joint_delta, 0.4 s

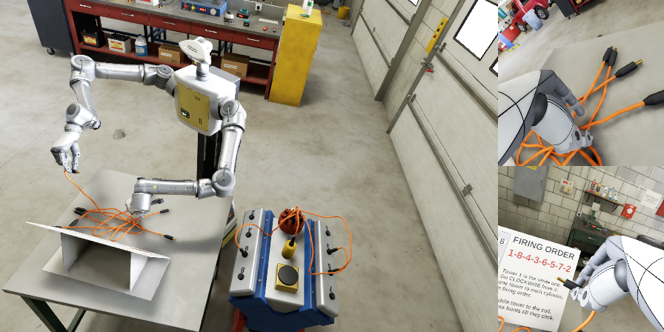R joints 89 58 -90 105 39 -35 94, 764 -73 312, 24 38 -89, 93 17 32, 0, tips 17 41 133, 17 61 134, 7 49 68, -11 47 60. L joints 57 42 -56 87 101 -71 -62, 630 118 38, 0 0 -100, 30 95 0, 15, tips 15 -28 134, 16 -73 135, 7 -47 80, -11 -44 72. Torso joints 775. Base. Camera 1156 896 1200, -67 -33 -66, -55 83 14

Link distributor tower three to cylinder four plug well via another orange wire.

R500500500500500499500500t504531485i507469483m500500501r500500500 L486488495484490509484501t500501500i501500500m500500500r500500500 B500500500
